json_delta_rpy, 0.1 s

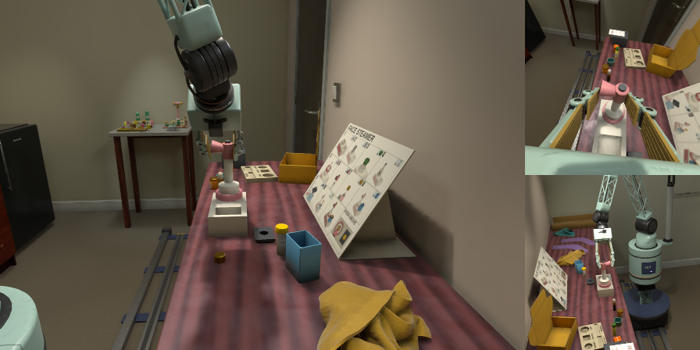R 550 -400 207, 72 -2 -69, -2 -100 1, 64. Base. Camera -388 -441 423, 95 -8 -29, -8 -100 0

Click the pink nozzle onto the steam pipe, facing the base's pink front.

{"arm": {"position": {"x": 0.0, "y": 0.0, "z": 2.5}, "rotation": {"roll": 0.1, "pitch": 0.2, "yaw": 0.2}, "grip": 0.47}}
